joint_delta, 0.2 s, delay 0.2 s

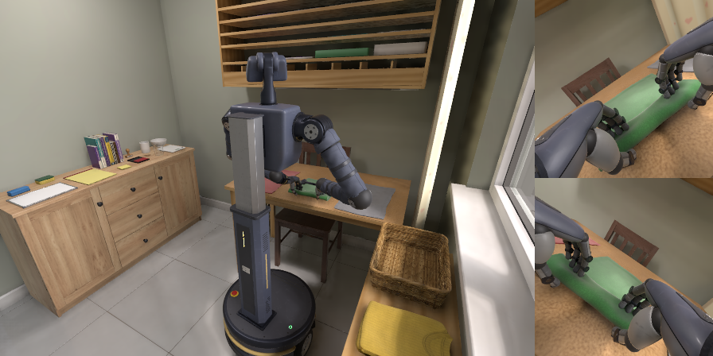R joints 0 40 -52 113 -22 -37 67, 404 -88 67, 28 24 -93, 90 27 34, 32, tips 15 23 125, 21 70 125, 4 70 125, -12 71 122, -28 73 109. L joints 33 34 -98 112 -31 -72 105, 390 42 67, 32 -17 -93, -94 7 -34, 32, tips 15 -23 124, 21 -70 125, 4 -70 125, -13 -71 122, -28 -73 109. Torso joints 762. Base. Camera -924 -710 788, 74 55 -39, 59 -81 -3

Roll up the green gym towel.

R497496502493493506502501t500501499i500501500l500500500 L498500500495498504502500t500500500i500500500m500500500l500500500 B500500500
